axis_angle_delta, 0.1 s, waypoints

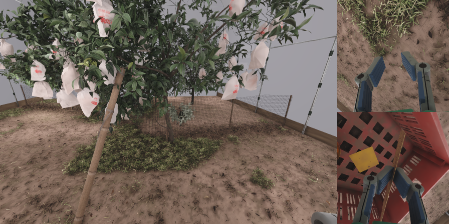R 383 -522 183, 39 -26 -88, 74 -49 47, 2. L 229 581 371, 30 36 -88, -56 -69 -47, 30. Base. Head 0 18. Camera 134 1 1071, 95 0 -31, 0 -100 0

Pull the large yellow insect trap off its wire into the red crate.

right position: -0.1 0.0 -6.8; rotation: -0.20 -0.86 0.47 0.1; gripper: 0.0
left position: 0.0 0.0 0.0; rotation: 0.78 -0.49 -0.38 0.3
base: 0.0 0.0 0.0
head: 0.1 0.1
